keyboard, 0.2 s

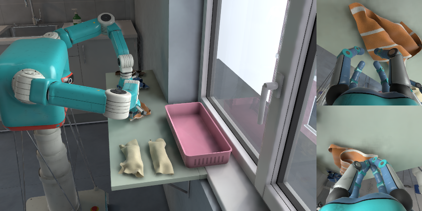R -141 728 1272, -8 91 41, -100 -8 -2, 0, tips 0 -3 123, 7 0 124, 0 10 125, -7 0 119. L -177 707 1423, -2 100 0, 98 2 18, 35, tips 0 24 123, 24 0 123, 0 -24 123, -24 0 123. Base. Camera 768, 0 47 88, 100 1 0

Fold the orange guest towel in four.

R> d5 r1 s1 L> f3 s2 e2 x1
